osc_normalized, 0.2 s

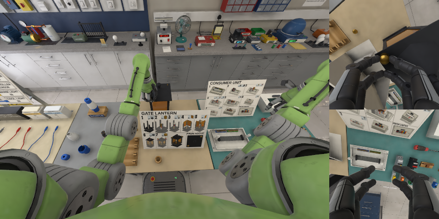R 403 -608 312, 0 1 -100, 19 -98 0, 39, tips 18 -27 147, 18 28 146, -18 28 146, -18 -28 146. L 569 62 241, -6 -9 -99, 86 -51 0, 17, tips 19 17 146, 18 -16 146, -18 -5 142, -18 5 143. Base. Head -2 56. Camera 105 -6 802, 55 -2 -83, -4 -100 0

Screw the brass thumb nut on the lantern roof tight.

[0.001, 0.002, 0.000, 0.000, 0.000, 0.000, 0.38, 0.000, 0.000, 0.000, 0.000, 0.000, 0.000, 0.000, 0.000, 0.000, 0.000, 0.000, 0.000, 0.001, 0.002, -0.001, -0.001, -0.006, -0.021, 0.99, 0.000, 0.000, 0.000, 0.003, 0.008, -0.008, 0.000, 0.000, 0.000, 0.000, -0.006, -0.006, 0.000, 0.000, 0.000, 0.000, 0.000]
